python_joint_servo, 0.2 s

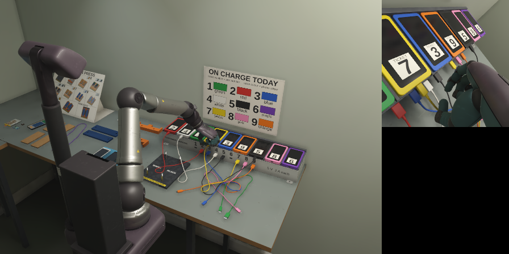R joints -32 40 -38 85 -15 49 80, 619 -40 912, 0 0 -100, 38 -92 0, 6, tips 18 32 106, 18 62 108, 6 44 74, -10 40 66, -21 39 60. Torso joints 593. Base. Camera -618 -636 1802, 76 43 -49, 49 -87 0
arm.servo_j([-0.557, 0.706, -0.665, 1.485, -0.256, 0.858, 1.392])
arm.gripper.move(0.006)
arm.move_thumb(0.018, 0.032, 0.106)
arm.move_index(0.018, 0.062, 0.108)
arm.move_middle(0.006, 0.044, 0.074)
arm.move_ring(-0.010, 0.040, 0.066)
arm.move_little(-0.021, 0.039, 0.060)
torso.move(0.593)
base.move(0.000, 0.000, 0.000)

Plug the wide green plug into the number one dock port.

arm.servo_j([-0.488, 0.570, -0.595, 1.663, -0.325, 0.589, 1.123])
arm.move_little(-0.021, 0.039, 0.059)
